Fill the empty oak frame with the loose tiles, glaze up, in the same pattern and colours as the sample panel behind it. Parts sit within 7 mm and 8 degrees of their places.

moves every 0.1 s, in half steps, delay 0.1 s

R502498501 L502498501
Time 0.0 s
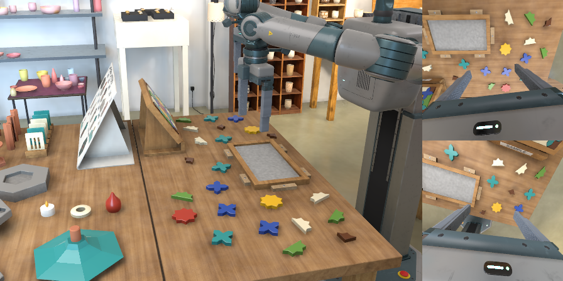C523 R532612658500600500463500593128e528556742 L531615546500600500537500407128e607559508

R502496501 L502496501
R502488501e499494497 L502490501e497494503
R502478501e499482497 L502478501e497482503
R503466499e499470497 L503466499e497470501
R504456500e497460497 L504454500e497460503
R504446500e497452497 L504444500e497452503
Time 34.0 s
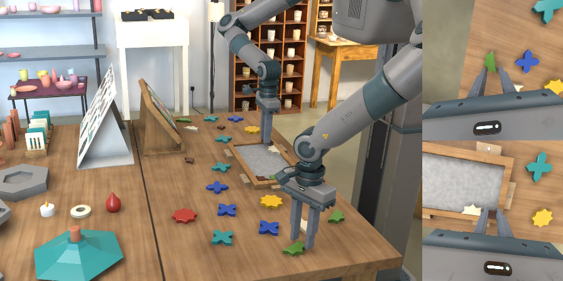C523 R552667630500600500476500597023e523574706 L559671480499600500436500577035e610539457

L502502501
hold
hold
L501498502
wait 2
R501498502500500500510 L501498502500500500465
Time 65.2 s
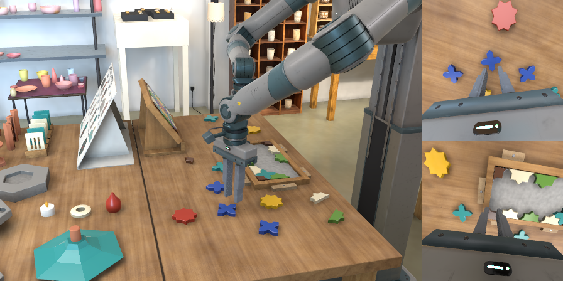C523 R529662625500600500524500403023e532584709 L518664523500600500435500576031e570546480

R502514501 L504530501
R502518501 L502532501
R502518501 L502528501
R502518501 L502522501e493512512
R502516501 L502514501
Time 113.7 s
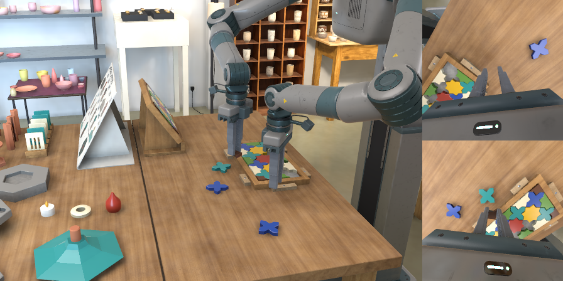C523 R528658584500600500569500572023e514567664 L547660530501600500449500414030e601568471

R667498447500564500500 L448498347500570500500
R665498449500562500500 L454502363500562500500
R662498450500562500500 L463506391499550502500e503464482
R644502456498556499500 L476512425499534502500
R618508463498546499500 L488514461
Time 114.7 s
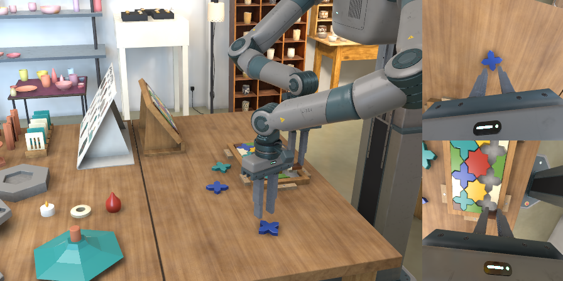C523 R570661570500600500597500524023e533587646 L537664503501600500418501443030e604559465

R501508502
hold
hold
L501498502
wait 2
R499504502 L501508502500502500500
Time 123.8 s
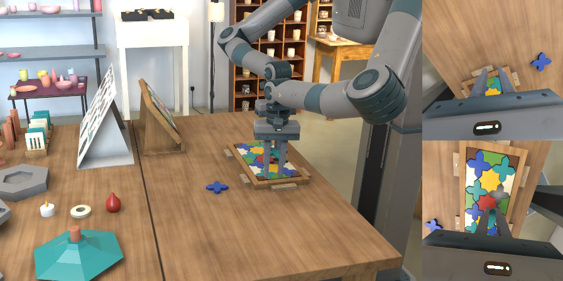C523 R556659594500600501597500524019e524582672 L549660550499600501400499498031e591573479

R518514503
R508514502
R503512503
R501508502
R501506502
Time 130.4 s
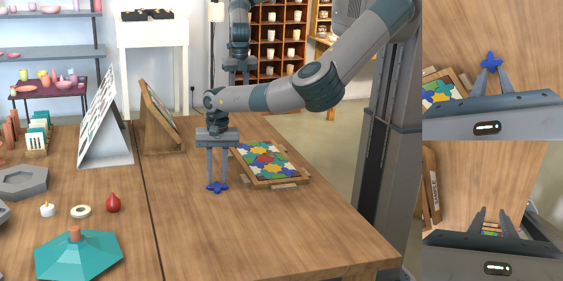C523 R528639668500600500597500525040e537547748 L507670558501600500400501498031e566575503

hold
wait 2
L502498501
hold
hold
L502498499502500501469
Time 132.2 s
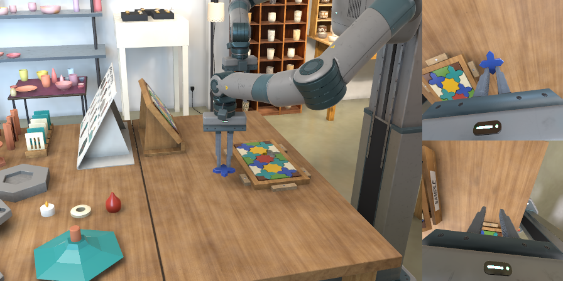C523 R528639668500600500597500525040e537547748 L515658568500600500400500494019e566574502

L621496636501484498500
L622498638501484498500
L620498638500484500500
L619498635500484500500
L608502622500486500500
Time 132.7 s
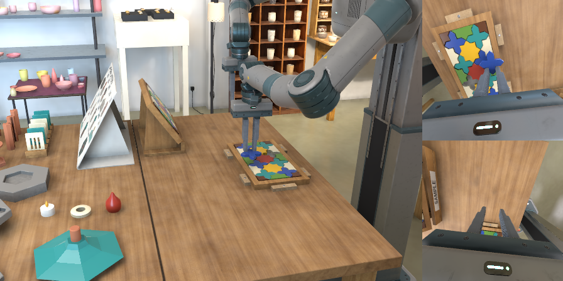C523 R528639668500600500597500525040e537547748 L539657595500600500402500482019e566586517

L589508600500488500500
L562512568
L535514538
L517514515
L507512504
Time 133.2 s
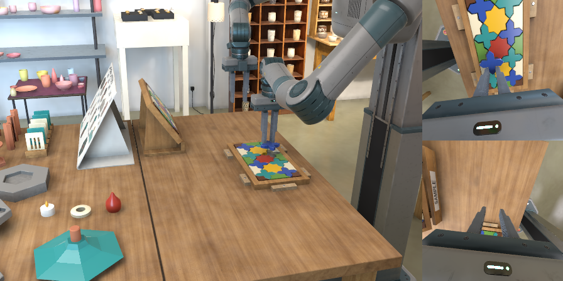C523 R528639668500600500597500526040e537547748 L553660612500600500403500476019e568593529

L504510499
L502508499
hold
hold
hold
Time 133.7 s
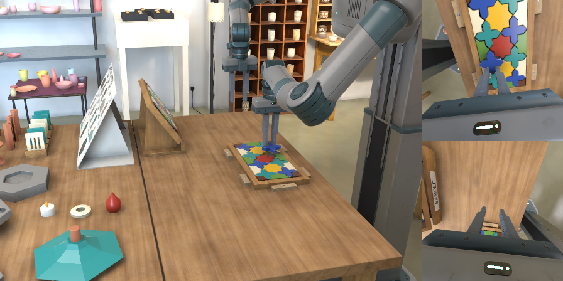C523 R528639668500600500597500525040e537547748 L553662612500600500403500476019e569594529

hold
L501504498500498500500
L501508496500496500500
L501514496
L502516499
L502518499
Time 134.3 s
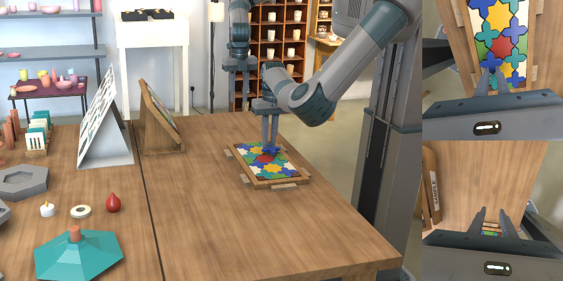C523 R528639668500600500597500525040e537547748 L553664612500600500403500475019e569595529

L502518499
L502514499
L502512499
hold
hold
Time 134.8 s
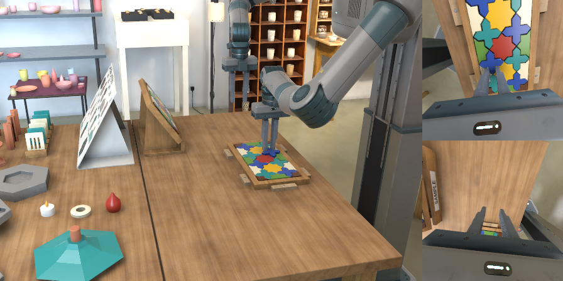C523 R528639668500600500597500525040e537547748 L553667612501600500403500475019e570596529

hold
hold
L502498499502500501510
L502498499502500501508
hold
L502498499500500500500
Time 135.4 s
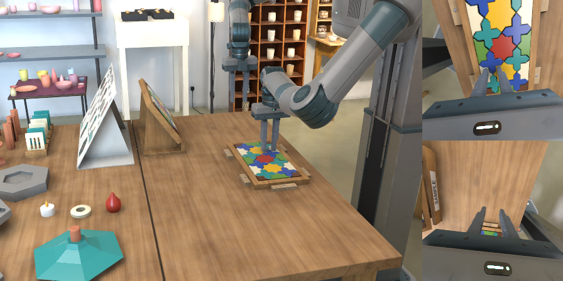C523 R528639668500600500597500525040e537547748 L553667612500600501403500475027e571596529

L502488499
L502468499
L502442499e476478496
L501418496
L504402486500500500513
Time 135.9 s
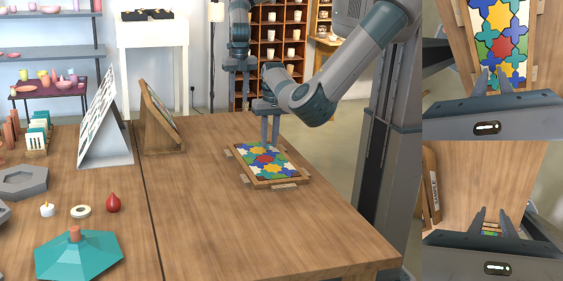C523 R528639668500600500597500525040e537547748 L553660612500600500403500475027e568593528

L503390474
L510394449
L511410412
L517438374
L521464346
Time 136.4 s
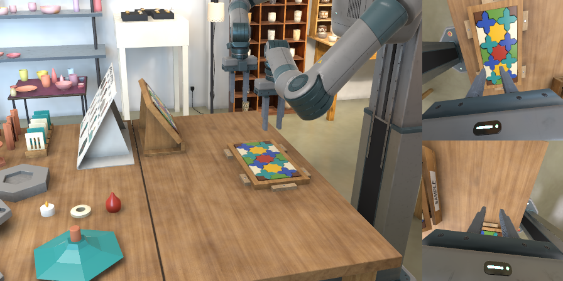C523 R528639668500600500597500525040e537547748 L554641600500600501403500475040e566585517

L524484333
L524494326
L524498324
L524500326
L524498326
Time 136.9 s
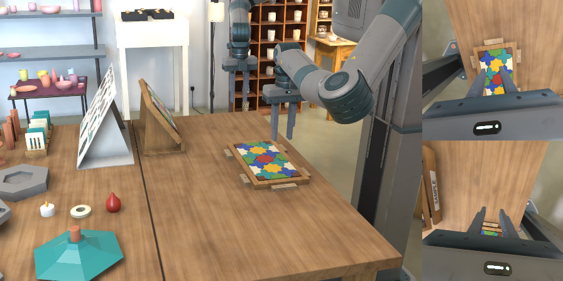C523 R528639668500600500597500525040e537547748 L558639567500600501403500475040e584575485

L522498324
L524498326
L523500330
L520500348
L516498378e587430445
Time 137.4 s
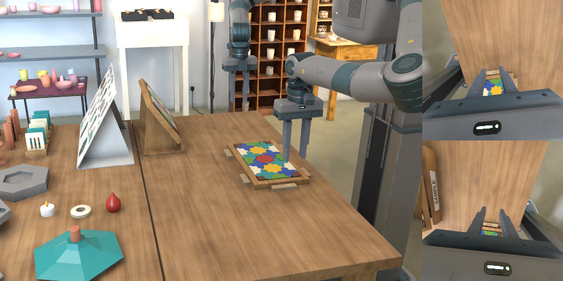C523 R528639668500600500597500525040e537547748 L562640533500600501403501475040e609559463

L513498414
L507498450
hold
hold
hold
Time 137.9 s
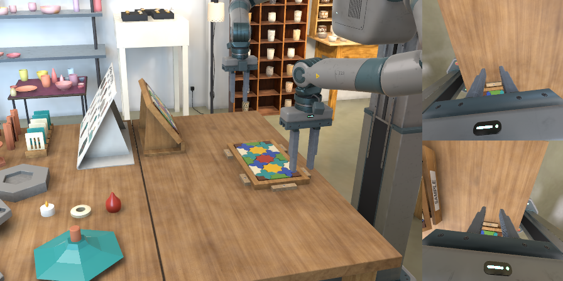C523 R528639668500600500597500525040e537547748 L564640522500600501403501475040e617552459

L502498501
hold
hold
hold
L501498502
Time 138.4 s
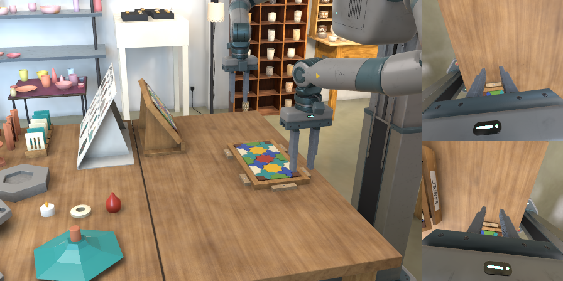C523 R528639668500600500597500526040e537547748 L564639522500600500403500475040e617552459

hold
hold
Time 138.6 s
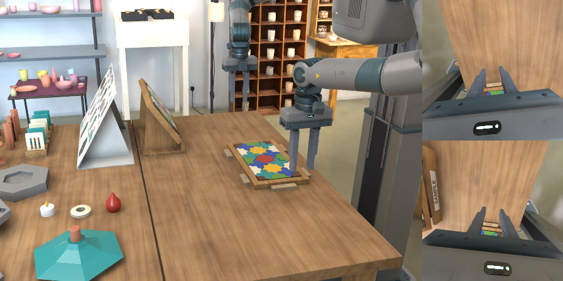C523 R528639668500600500597500525040e537547748 L564639522500600500403500475040e617552459

L501500502
hold
hold
hold
L502498501
done
